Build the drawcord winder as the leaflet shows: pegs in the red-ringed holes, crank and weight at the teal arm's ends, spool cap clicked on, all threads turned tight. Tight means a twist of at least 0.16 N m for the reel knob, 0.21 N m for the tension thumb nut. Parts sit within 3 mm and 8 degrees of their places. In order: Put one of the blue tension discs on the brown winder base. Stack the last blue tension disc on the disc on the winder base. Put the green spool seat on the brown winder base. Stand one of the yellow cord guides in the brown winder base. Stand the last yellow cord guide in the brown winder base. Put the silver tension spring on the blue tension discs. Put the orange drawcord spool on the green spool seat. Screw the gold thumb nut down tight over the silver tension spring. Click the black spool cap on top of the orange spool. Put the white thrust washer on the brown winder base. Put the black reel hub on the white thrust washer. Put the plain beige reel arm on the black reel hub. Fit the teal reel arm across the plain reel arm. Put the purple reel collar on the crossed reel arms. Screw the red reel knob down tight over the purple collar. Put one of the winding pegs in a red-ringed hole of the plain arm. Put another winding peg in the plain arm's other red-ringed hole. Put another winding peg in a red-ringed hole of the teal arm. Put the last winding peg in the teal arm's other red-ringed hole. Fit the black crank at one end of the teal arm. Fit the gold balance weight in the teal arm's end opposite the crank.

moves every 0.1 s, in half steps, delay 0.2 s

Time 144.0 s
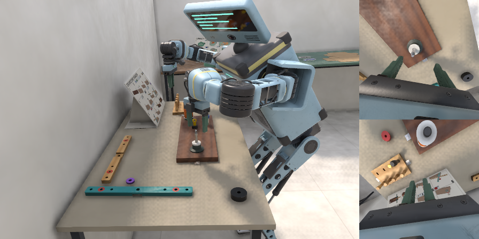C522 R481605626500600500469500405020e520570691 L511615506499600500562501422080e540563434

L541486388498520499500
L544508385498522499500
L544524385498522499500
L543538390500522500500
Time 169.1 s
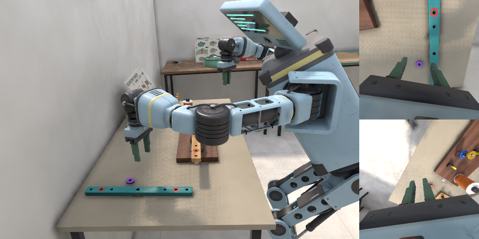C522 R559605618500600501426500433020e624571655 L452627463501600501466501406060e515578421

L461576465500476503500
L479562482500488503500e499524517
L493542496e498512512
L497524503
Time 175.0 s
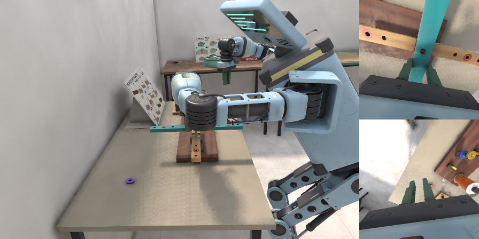C522 R559606618500600501426500433020e625571655 L499622516500600500494500400035e510575440

L500510500
L500510500
L500510500
L500510500
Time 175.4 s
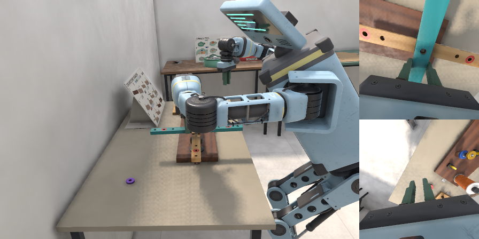C522 R559606618500600501426500433020e625571655 L499625516500600501495501400035e510576439

L500510500
L500510500
L500510500
L500510500
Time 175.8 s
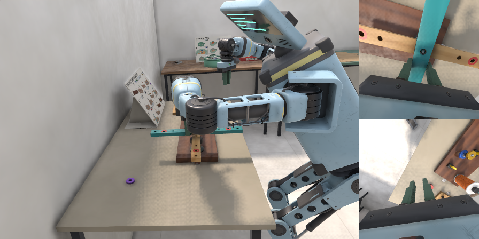C522 R559606618500600501426500433020e625571655 L499627516500600501495501400035e510577439

L500510500
L500510500
L500510500
L500510500
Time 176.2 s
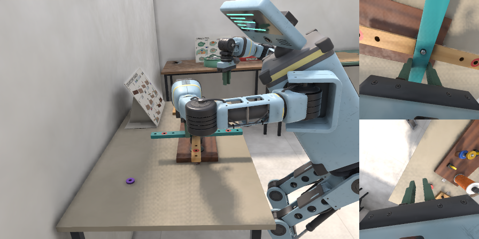C522 R559606618500600501426500433020e625571655 L499630516500600501495501400035e510579439

L500510500
L500510500
L500506500
hold
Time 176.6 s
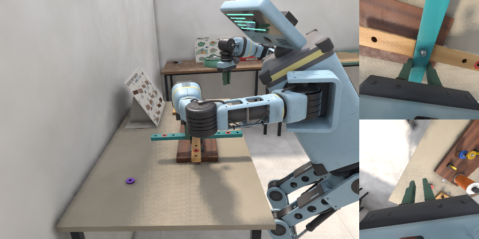C522 R559606618500600501426500433020e625571655 L499632516500600501495501400035e510580439

hold
L500502500499500502523
hold
hold
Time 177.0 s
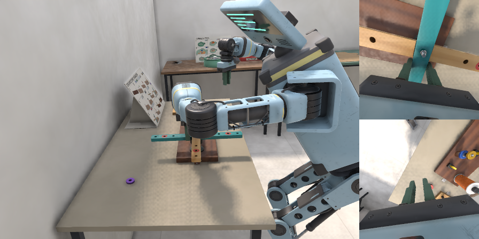C522 R559605618500600501426500433020e625571655 L499633516500600500495500400038e510580440

hold
hold
hold
L500488500
L498468499
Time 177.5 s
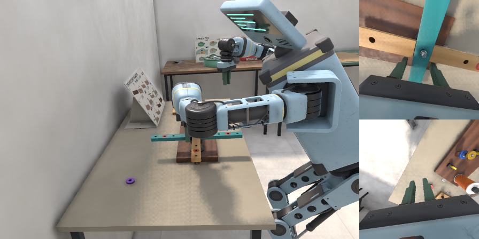C522 R559606618500600501426500433020e625571655 L499633516500600500495500400058e510580440

L485456490
L467460475501502498500e503474481
L444470458
L423482443500504500500
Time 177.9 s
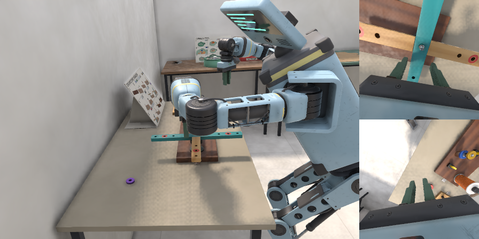C522 R559606618500600501426500433020e625571655 L494624512500600501494501400058e510576438

L411496435
L406508432500504500500
L406516432
L410522433499504502500e502504491
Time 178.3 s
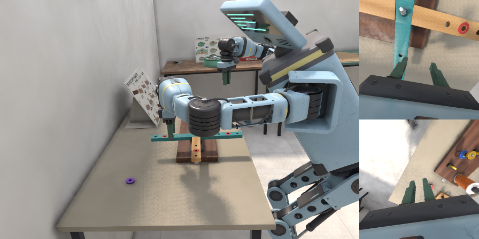C522 R559606618500600501426500433020e625571655 L477623499500600501492501400058e512576431

L410530433499504502500e501504496
L409536434499504502500
L412544434499504502500
L415546439
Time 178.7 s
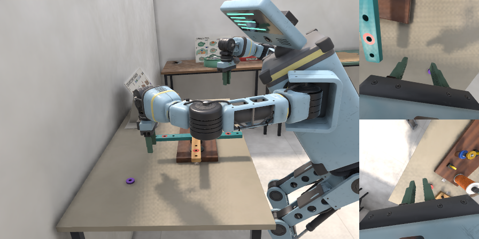C522 R559606618500600501426500433020e625571655 L457630484501600501489501401058e512578430

L427556447499502502500
L442564460499504502500
L462560474
L482546490
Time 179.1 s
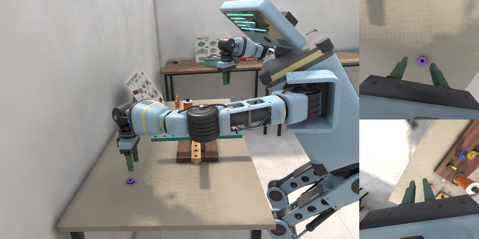C522 R559605618500600501426500433020e625571655 L441642472501600501487501401058e510583438

L494530500
L499518502
L500510500
hold
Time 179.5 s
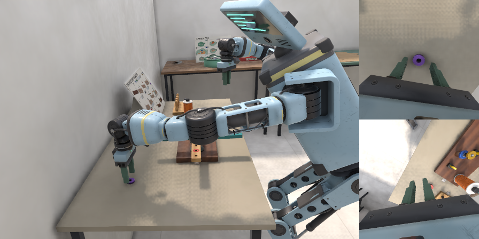C522 R559605618500600501426500433020e625571655 L439649471500600501486501401058e510587441

hold
hold
L499514502
L500526503
L502520504
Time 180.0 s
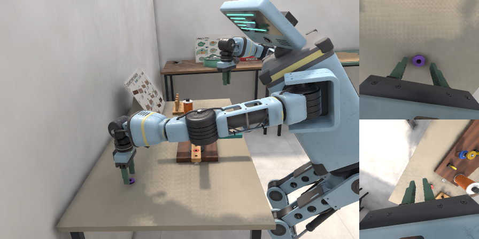C522 R559605618500600501426500433020e625571655 L439650471500600501486501401058e510588442

L500506500
hold
hold
L500502500500500500460
L500502500500500500460
